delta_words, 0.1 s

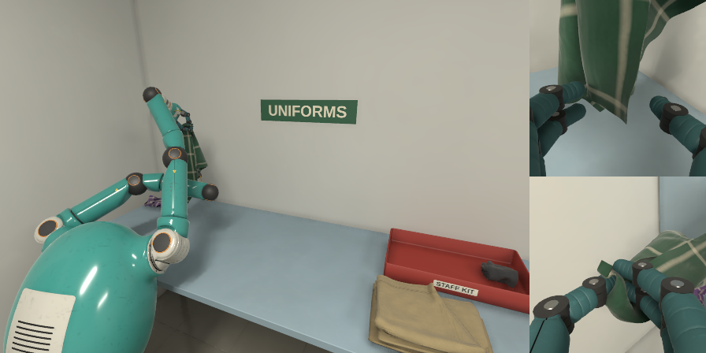R -364 200 1376, 40 64 66, -34 77 -54, 0, tips 0 -8 146, 12 4 148, -12 6 147. L -354 506 1342, -47 25 84, 87 1 49, 59, tips 0 39 146, 12 -38 147, -12 -38 147. Base. Camera 735, -1 32 95, 100 3 0

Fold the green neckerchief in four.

R right 0 open 1t500515493i500487494m500490496 L up 3 away 1 close 10t500495500i500505500m500505500 B500500500
